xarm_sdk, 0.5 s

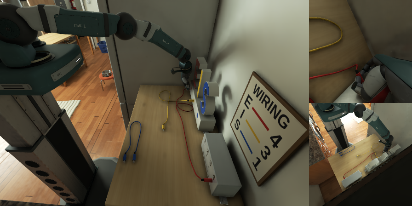R 675 327 29, 34 -47 -82, -1 87 -50, 0, tips 23 36 105, 19 55 107, 7 45 63. Base. Camera 503 -454 541, -5 78 -62, 100 5 -3
arm.set_servo_cartesian([675.1, 327.4, 29.3, -148.8, 16.6, -169.4])
arm.set_gripper_position(0)
arm.move_thumb(22.7, 36.2, 105.3)
arm.move_index(18.8, 55.3, 107.0)
arm.move_middle(6.8, 44.6, 62.9)
base.move(0.0, 0.0, 0.0)

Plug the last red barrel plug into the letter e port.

arm.set_servo_cartesian([665.2, 329.7, 30.3, -149.8, 20.9, -167.7])
arm.move_thumb(20.3, 55.8, 93.9)
arm.move_index(23.8, 35.5, 91.9)
arm.move_middle(6.8, 44.7, 62.8)
base.move(0.3, 0.0, -0.1)
